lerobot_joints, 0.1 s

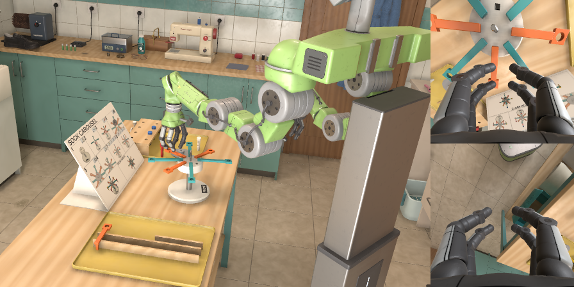R joints 16 -28 88 53 60 -148 -31, 448 -301 1052, 0 0 -100, 26 97 0, 34, tips 18 -25 146, 18 25 146, -18 25 146, -18 -24 147. L joints -3 29 55 14 43 -123 -30, 637 161 1049, -1 -1 -100, -24 97 -1, 23, tips 18 19 146, 18 -19 146, -18 -19 146, -18 19 146. Torso joints 837. Base. Camera -637 1083 1809, 67 -60 -43, -64 -76 7
{"right_j1.pos": 15.7, "right_j2.pos": -28.3, "right_j3.pos": 87.8, "right_j4.pos": 53.3, "right_j5.pos": 60.1, "right_j6.pos": -147.8, "right_j7.pos": -30.8, "right_grip.pos": 27, "right_thumb_x.pos": 18.3, "right_thumb_y.pos": -25.1, "right_thumb_z.pos": 146.4, "right_index_x.pos": 18.4, "right_index_y.pos": 24.5, "right_index_z.pos": 146.2, "right_middle_x.pos": -18.4, "right_middle_y.pos": 24.6, "right_middle_z.pos": 146.2, "right_ring_x.pos": -18.4, "right_ring_y.pos": -24.4, "right_ring_z.pos": 146.7, "left_j1.pos": -3.3, "left_j2.pos": 28.5, "left_j3.pos": 55.5, "left_j4.pos": 14.4, "left_j5.pos": 43.3, "left_j6.pos": -122.9, "left_j7.pos": -30.4, "left_grip.pos": 18, "left_thumb_x.pos": 18.4, "left_thumb_y.pos": 19.3, "left_thumb_z.pos": 146.2, "left_index_x.pos": 18.4, "left_index_y.pos": -19.4, "left_index_z.pos": 146.5, "left_middle_x.pos": -18.4, "left_middle_y.pos": -19.4, "left_middle_z.pos": 146.3, "left_ring_x.pos": -18.4, "left_ring_y.pos": 19.2, "left_ring_z.pos": 146.4, "t1.pos": 836.5, "forward.pos": 0.0, "left.pos": 0.0, "turn_left.pos": 0.0}

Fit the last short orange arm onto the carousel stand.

{"right_j1.pos": 15.7, "right_j2.pos": -28.3, "right_j3.pos": 87.0, "right_j4.pos": 53.8, "right_j5.pos": 59.6, "right_j6.pos": -147.2, "right_j7.pos": -31.3, "right_grip.pos": 27, "right_thumb_x.pos": 18.3, "right_thumb_y.pos": -25.1, "right_thumb_z.pos": 146.5, "right_index_x.pos": 18.4, "right_index_y.pos": 24.7, "right_index_z.pos": 146.2, "right_middle_x.pos": -18.4, "right_middle_y.pos": 24.8, "right_middle_z.pos": 146.3, "right_ring_x.pos": -18.4, "right_ring_y.pos": -24.7, "right_ring_z.pos": 146.8, "left_j1.pos": 1.5, "left_j2.pos": 20.5, "left_j3.pos": 63.1, "left_j4.pos": 17.3, "left_j5.pos": 45.7, "left_j6.pos": -126.7, "left_j7.pos": -20.9, "left_grip.pos": 18, "left_thumb_x.pos": 18.4, "left_thumb_y.pos": 19.5, "left_thumb_z.pos": 146.2, "left_index_x.pos": 18.4, "left_index_y.pos": -19.6, "left_index_z.pos": 146.4, "left_middle_x.pos": -18.4, "left_middle_y.pos": -19.6, "left_middle_z.pos": 146.2, "left_ring_x.pos": -18.4, "left_ring_y.pos": 18.9, "left_ring_z.pos": 146.5, "t1.pos": 840.1, "forward.pos": 0.0, "left.pos": 0.1, "turn_left.pos": 0.0}
